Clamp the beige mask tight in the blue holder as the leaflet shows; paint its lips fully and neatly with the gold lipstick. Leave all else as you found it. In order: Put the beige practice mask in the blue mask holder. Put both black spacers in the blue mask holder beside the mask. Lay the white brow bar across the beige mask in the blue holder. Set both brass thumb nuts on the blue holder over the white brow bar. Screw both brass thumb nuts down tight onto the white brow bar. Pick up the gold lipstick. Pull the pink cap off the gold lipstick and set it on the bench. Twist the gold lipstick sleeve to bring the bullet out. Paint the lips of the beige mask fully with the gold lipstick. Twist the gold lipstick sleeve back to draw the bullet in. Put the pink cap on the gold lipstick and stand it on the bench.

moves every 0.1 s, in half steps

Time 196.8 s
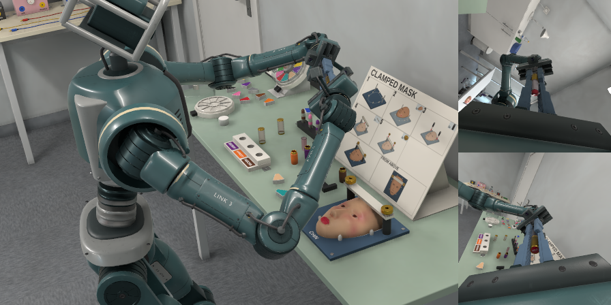C529 R542663624503500600579439497016e499700519 L540661629497499400539408499014e472683702

R502500500500498564500 L500500500498500435500
R502502500501500593500 L500500500497500408500
R502502500502500603500 L500500500497500398500
R502502500502500605500 L500496500498500395500
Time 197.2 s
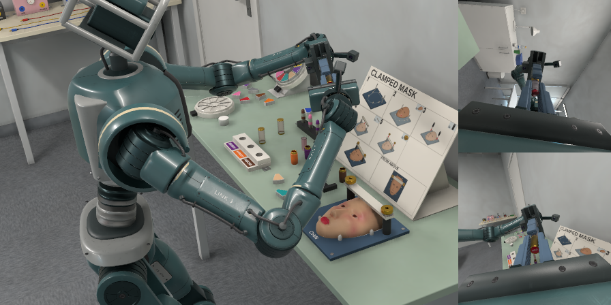C529 R543662624503500600600502497015e500697517 L540661629498499400473404501014e472687700

R502504500502500603500 L500496500498500397500
R504506499500500603500 L500496500496502396500
R504508499500500605500 L500498500496502396500
R504510499500500603500 L500496500497500398500
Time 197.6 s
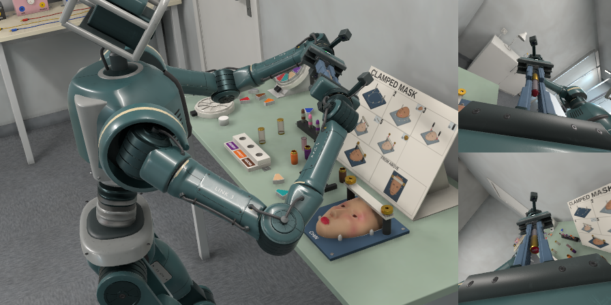C529 R543662624503499600570571499015e502693514 L541662629497500400413450502014e473691696

R502510500500500603500 L500496500496500396500
R504512499498500606500 L500494500496502394500
R504512499498500606500 L500496500496502396500
R504514499498500606500 L498496499496502396500
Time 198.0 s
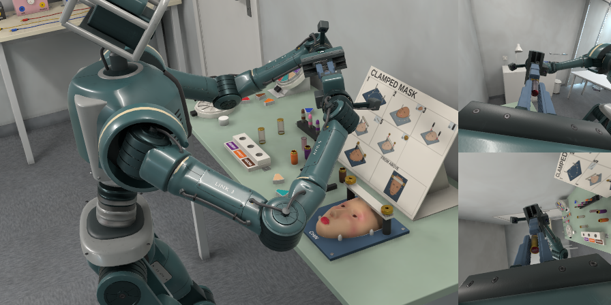C529 R543662624503498600509600501016e503687511 L541662629497500400401516503013e474694692

R502514500497502602500 L498496499497502398500
R502514500497502602500 L498494499497502398500
R504514499498502606500 L498494499496502396500
R504514499496502582500 L498494499496502419500
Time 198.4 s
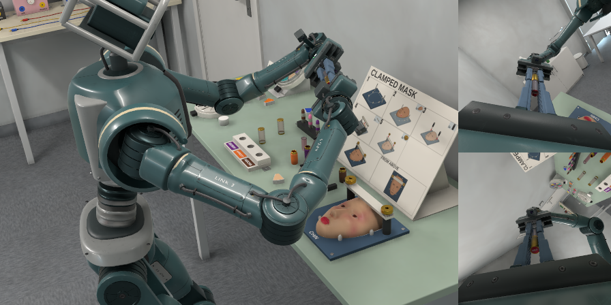C529 R543663624503498600431572503016e504682508 L541662629497501400447585502013e475696688

R503512497496502540500 L498494499496502460500
hold
R504510499
hold
hold
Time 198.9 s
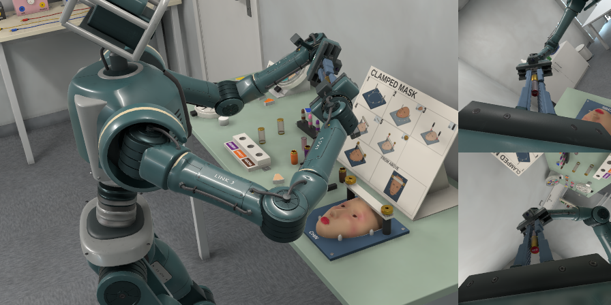C529 R543663624503499600424565503015e504679507 L541662629497500400456590502013e475697687

R502504500 L500498500
R500502500 L500500500
R500500500
hold
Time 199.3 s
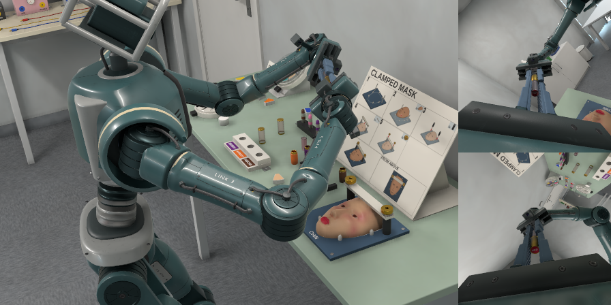C529 R543663624503500600424565503015e504678507 L541662629496499400456590501013e475697687

hold
hold
L500502500500498500513
hold
hold
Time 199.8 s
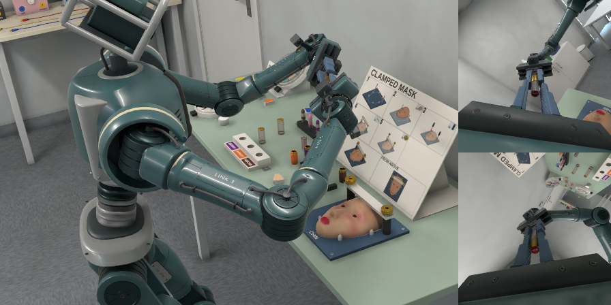C529 R543663624504500600424565503015e504678507 L541662629497499400456590501026e475697687

hold
R500500494 L500500508
R499502482500500498500 L502500524
R499502471 L502500539
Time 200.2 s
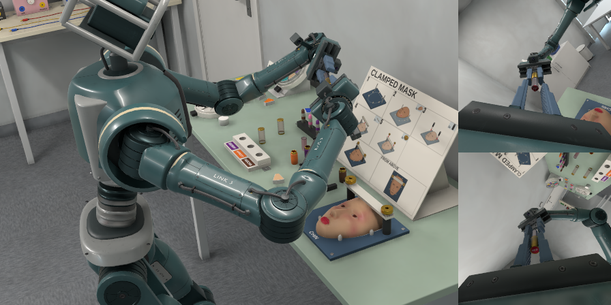C529 R543664622504501600425566502015e503678505 L541662632497499400456590501026e475697688

R500500467 L502500547
R499500473 L499518560505496511500
R499500488 L494548572515488527500
L488572582522482538500
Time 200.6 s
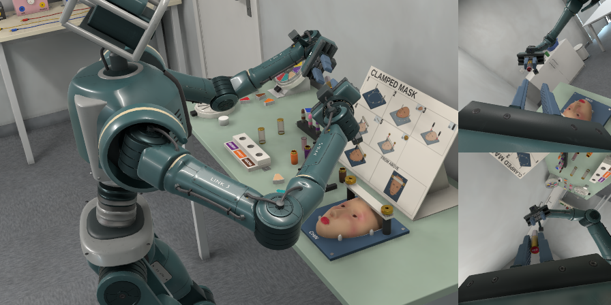C529 R543664617504501600425566502015e501679501 L540668646503506400445583504026e471696695

L484578584523478540500
L484578583523476540500
L485576580521476540500
L486578582521474540500
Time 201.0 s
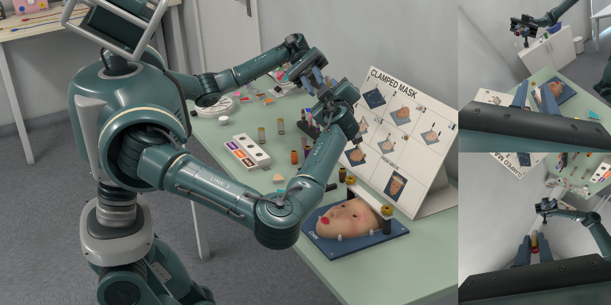C529 R543664617504500600425566502015e501679501 L537685664516525404421562503026e459697706

L484578584518472539500
L485576586518470537500
L484576584516470537500
L484576584515468535500
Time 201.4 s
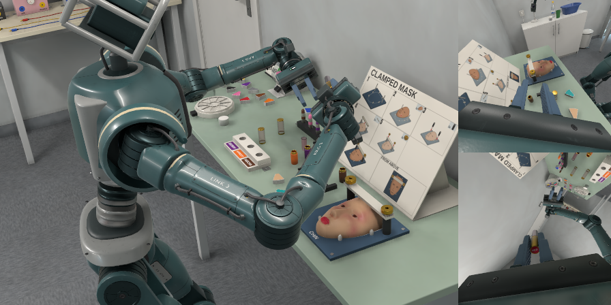C529 R543664617504501600425566502015e501679501 L534702683527542414408537489026e448695714

L484576584515464533500
L484574584512462532500
L483576587512462532500
L483574587512460530500
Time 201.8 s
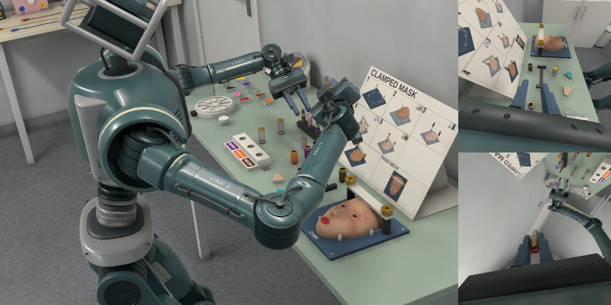C529 R543664617504501600425566502015e501679501 L531717699536556425407519468026e438694719

L485574586511460528500
L484576589509458529500
L483574587509456527500
L487556569507464519500
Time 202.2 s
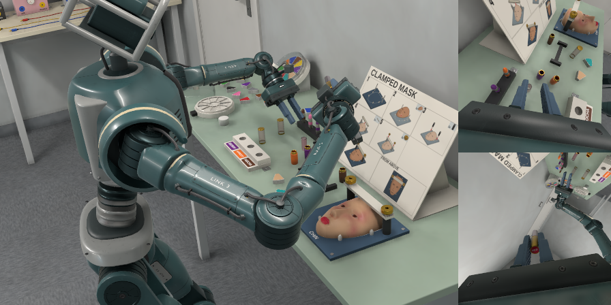C529 R543664617504501600425566502015e501679501 L527735720545570444421501438026e433692722

L491532537504482509500
L497512513503494503500
L500502502502498501500
hold
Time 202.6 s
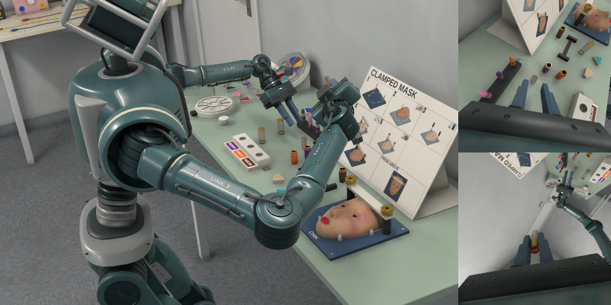C529 R543664617504501600425566502015e501679501 L526737723546572448425500434026e432692722

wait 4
R500498500 L500500500
hold
hold
hold
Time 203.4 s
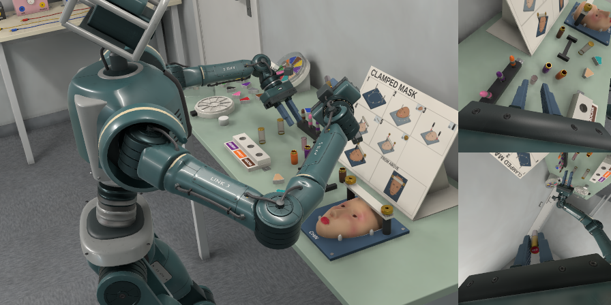C529 R543663617504501600425566502015e501679501 L526737723546572448425500434026e432692722

L511526487498500500510
L520552474
L523562469
L520558474500502500500
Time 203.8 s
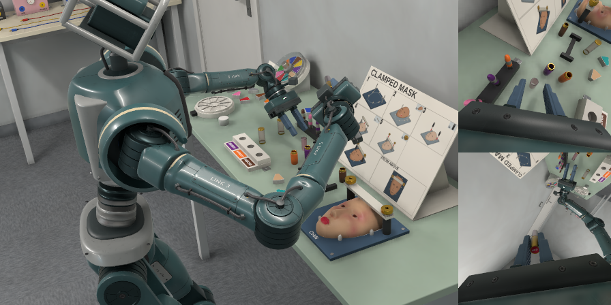C529 R543663617504501600425566502015e501679501 L530746719545572447425499434036e436696719

L517546479
L513534484
L506522490
L505512495
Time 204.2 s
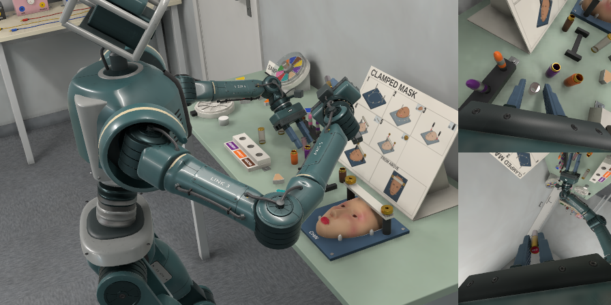C529 R543663617504501600425566502015e501679501 L533754715545572447424499435036e440700715

hold
hold
hold
L500500500500500500464
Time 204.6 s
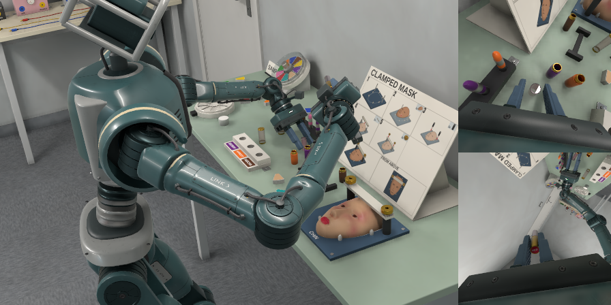C529 R543663617504501600425566502015e501679501 L533754715545572447424499435035e440700715

hold
hold
hold
hold
hold
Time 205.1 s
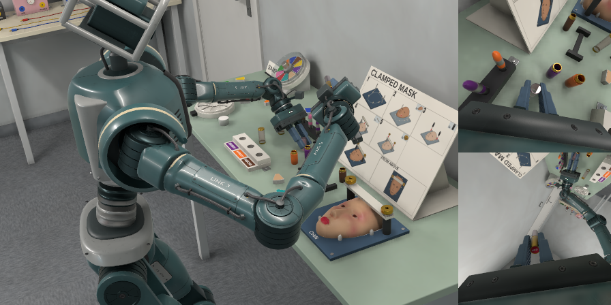C529 R543663617504501600425566502015e501679501 L533754715545572447424499435017e440700715

R496514501499502480500 L500484500e492500500
R490538501496506445500 L499456502502498500500
R486556502497510422500 L500430500
R486560502495512415500 L501412498498500499500
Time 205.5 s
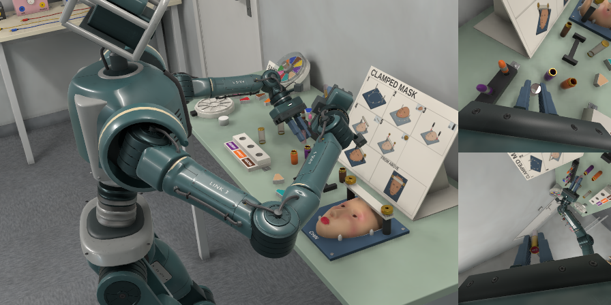C529 R541671617508501600452588503015e498685501 L533746715546572448425500434017e438698717

R489554515494512421500 L506406482489498499500
R495542536494510436500 L509408463478492502500
R499528544495506458500 L514418441466488503500
R501514529497502480500 L518428425455484501500
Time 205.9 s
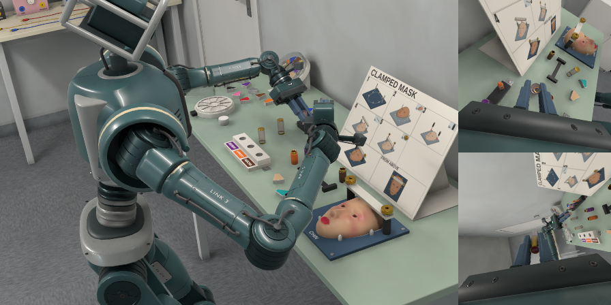C529 R540681624516500599498600500015e497693505 L535726708548564440428490431017e436694720

R501504512 L519436413449484503500
L518438411446484506500
L519436413446486506500
L519438415446490506500
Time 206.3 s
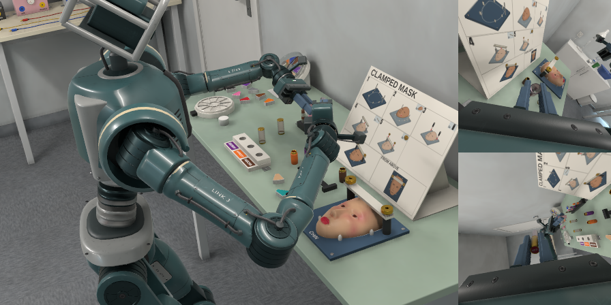C529 R540681625516500599500600500015e497693506 L539712689554539425437460433017e435699717

L517438415446494508500
L517436413446496508500
L516436416447498510500
L516436416447500510500
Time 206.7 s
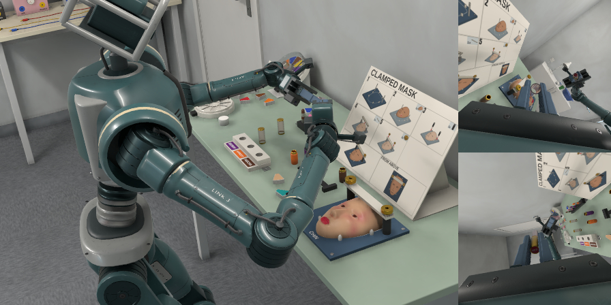C529 R540681625516500599500600500015e497693506 L542698670555510417443432454017e438705712

L516436417447504510500
L516436417447506511500
L514436418447508511500
L514436418447510510500
